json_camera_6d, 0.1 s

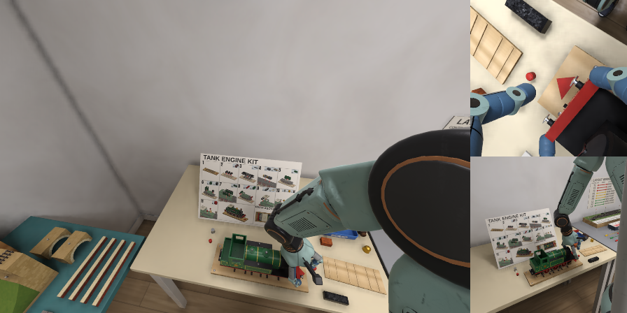R 227 356 565, 42 75 52, -89 24 38, 68, tips 0 -23 147, 46 24 147, -46 24 147. Base. Camera 716, 0 -78 -63
{"arm": {"position": [0.227, 0.356, 0.565], "rotation": [-0.163, 0.623, -0.765, -0.891, 0.239, 0.385], "gripper": 0.068, "thumb": [0.000, -0.023, 0.147], "index": [0.046, 0.024, 0.147], "middle": [-0.046, 0.024, 0.147]}, "base": [0.000, 0.000, 0.000]}

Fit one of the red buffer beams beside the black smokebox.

{"arm": {"position": [0.227, 0.360, 0.567], "rotation": [-0.164, 0.622, -0.765, -0.892, 0.239, 0.385], "gripper": 0.054, "thumb": [0.000, -0.023, 0.147], "index": [0.038, 0.023, 0.147], "middle": [-0.037, 0.023, 0.147]}, "base": [0.000, 0.000, 0.000]}
